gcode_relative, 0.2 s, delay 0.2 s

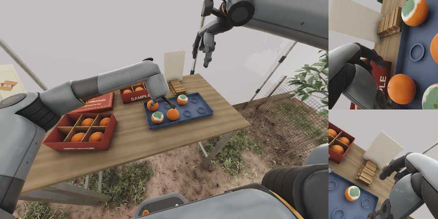R 525 -244 334, 0 0 -100, 100 -1 0, 43, tips 17 6 124, 27 86 125, 6 44 75, -13 40 67. L 583 -60 105, 30 36 -89, -82 56 -5, 51, tips 17 0 124, 28 -92 125, 6 -44 75, -13 -40 67. Base. Head -12 47. Camera 129 -17 507, 67 -14 -73, -20 -98 0

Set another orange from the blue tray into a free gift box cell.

T1 G91 G1 X-0.3 Y0.2 Z0.2 A0.0 B0.0 C0.0 S43.0
T2 G91 G1 X0.2 Y0.0 Z-0.8 A0.2 B0.1 C0.0 S50.9
